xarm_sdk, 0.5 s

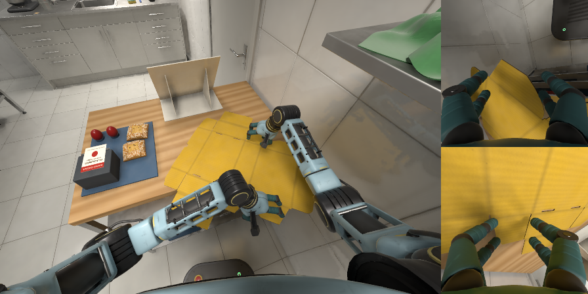R 615 -226 932, 38 20 -90, 34 88 34, 51, tips 19 -34 131, 19 33 131, -19 33 131, -19 -33 131. L 289 -176 932, -6 -52 -86, 9 85 -52, 85, tips 19 50 131, 19 -51 131, -19 -51 131, -19 51 131. Base. Head -6 52. Camera 128 -10 1511, 61 -6 -79, -11 -99 0
right.set_servo_cartesian([615.1, -226.4, 932.2, 159.3, 15.3, 153.2])
right.set_gripper_position(385)
right.move_thumb(18.6, -33.6, 131.0)
right.move_index(18.6, 33.2, 131.3)
right.move_middle(-18.6, 33.1, 131.3)
right.move_ring(-18.6, -33.1, 131.3)
left.set_servo_cartesian([288.7, -175.7, 931.9, -148.8, -0.1, 174.0])
left.set_gripper_position(646)
left.move_thumb(18.6, 50.3, 131.0)
left.move_index(18.6, -50.7, 131.1)
left.move_middle(-18.6, -50.7, 131.1)
left.move_ring(-18.6, 50.8, 130.9)
base.move(0.0, 0.0, 0.0)
head.move(-6.1, 52.0)

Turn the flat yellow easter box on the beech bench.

right.set_servo_cartesian([629.0, -171.3, 931.6, 158.4, 15.9, 155.7])
right.set_gripper_position(380)
right.move_thumb(18.9, -33.1, 131.0)
right.move_index(18.6, 32.7, 131.2)
right.move_middle(-18.6, 32.7, 131.2)
right.move_ring(-18.6, -32.7, 131.2)
left.set_servo_cartesian([290.9, -180.8, 933.2, -146.6, -0.2, 178.6])
left.move_thumb(18.6, 50.4, 131.0)
left.move_index(18.6, -50.5, 131.2)
left.move_middle(-18.6, -50.5, 131.2)
left.move_ring(-18.6, 50.3, 131.4)
